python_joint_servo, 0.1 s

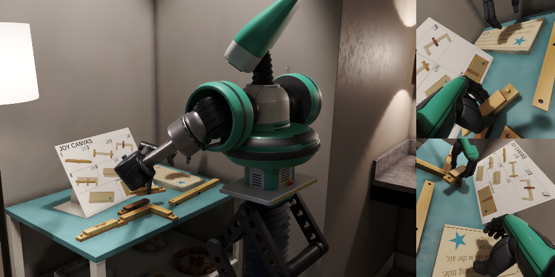R joints 62 23 -34 33 75 -74 -74, 627 -254 110, 0 -1 -100, 42 91 -1, 60, tips 15 9 124, 21 84 125, 4 84 125, -12 85 122, -27 87 109. L joints 50 26 -66 85 37 -55 28, 540 19 75, 1 0 -100, -87 49 -1, 23, tips 15 -24 125, 21 -63 125, 4 -61 125, -13 -59 122, -28 -58 109. Torso joints 343. Base. Camera -706 1076 676, 64 -73 -23, -75 -66 1
right.servo_j([1.082, 0.399, -0.595, 0.569, 1.317, -1.291, -1.296])
right.gripper.move(0.060)
right.move_thumb(0.015, 0.009, 0.124)
right.move_index(0.021, 0.084, 0.125)
right.move_middle(0.004, 0.084, 0.125)
right.move_ring(-0.012, 0.085, 0.122)
right.move_little(-0.027, 0.087, 0.109)
left.servo_j([0.880, 0.455, -1.159, 1.490, 0.637, -0.960, 0.485])
left.gripper.move(0.023)
left.move_thumb(0.015, -0.024, 0.125)
left.move_index(0.021, -0.063, 0.125)
left.move_middle(0.004, -0.061, 0.125)
left.move_ring(-0.013, -0.059, 0.122)
left.move_little(-0.028, -0.058, 0.109)
torso.move(0.343)
base.move(0.000, 0.000, 0.000)

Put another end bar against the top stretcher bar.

right.servo_j([1.082, 0.399, -0.595, 0.568, 1.316, -1.290, -1.296])
right.move_ring(-0.012, 0.084, 0.122)
left.servo_j([0.859, 0.668, -1.145, 1.595, 0.921, -0.860, 0.141])
left.gripper.move(0.009)
left.move_thumb(0.016, -0.039, 0.120)
left.move_index(0.021, -0.053, 0.123)
left.move_middle(0.004, -0.059, 0.124)
left.move_ring(-0.013, -0.057, 0.121)
